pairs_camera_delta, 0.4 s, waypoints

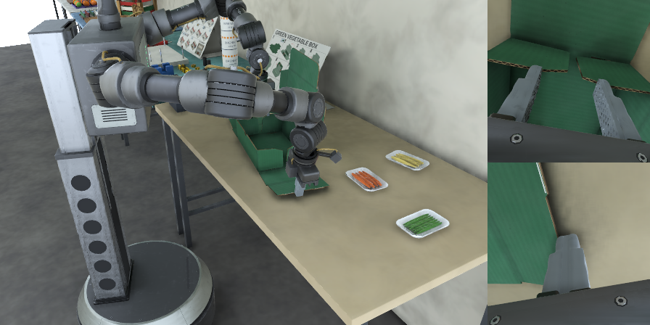R 159 82 1211, -3 74 68, 27 66 -70, 0. L 56 -180 1548, 4 87 49, 96 -16 21, 55. Base. Camera 1517, -3 -87 -49

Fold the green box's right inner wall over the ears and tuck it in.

R: position x=-9 y=-57 z=+1 rotation rx=+0.3 ry=-0.2 rz=+0.0 grip=+1 | L: position x=+0 y=+5 z=+5 rotation rx=-0.1 ry=-0.3 rz=+0.0 grip=+1 | base forward=+0 left=+0 turn_left=+0.1
